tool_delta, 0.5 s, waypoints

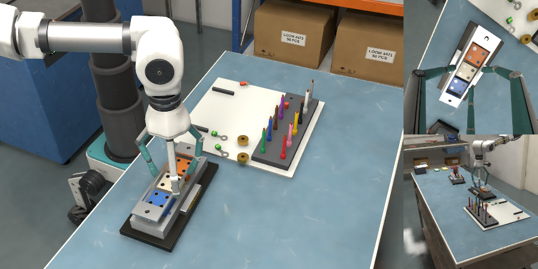R -88 678 615, 0 100 0, 91 0 -41, 67, tips 0 -47 199, 31 19 199, -32 19 199. Base. Camera 754, -3 67 74, 100 5 0

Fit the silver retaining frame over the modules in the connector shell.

R500501506501500500485t500513499i499491499m502491499 B500500500
